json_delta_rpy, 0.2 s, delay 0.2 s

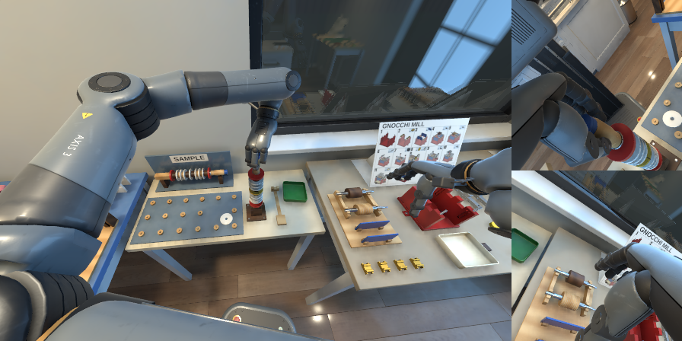R 453 -343 339, 0 0 -100, 100 0 0, 96, tips 17 -13 122, 29 106 123, 6 107 125, -18 107 121. L 526 71 329, 1 0 -100, 98 -17 1, 20, tips 17 -27 123, 25 -63 125, 6 -64 124, -13 -40 65. Head 8 47. Camera 129 11 714, 67 10 -73, 15 -99 0

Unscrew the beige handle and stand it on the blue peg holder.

{"left": {"position": {"x": -0.9, "y": -0.3, "z": 0.4}, "rotation": {"roll": -0.2, "pitch": -0.1, "yaw": 24.5}, "grip": 0.05, "thumb": {"thumb_x": 0.5, "thumb_y": -1.0, "thumb_z": -0.1}, "ring": {"ring_x": 0.0, "ring_y": 0.0, "ring_z": -1.1}}}
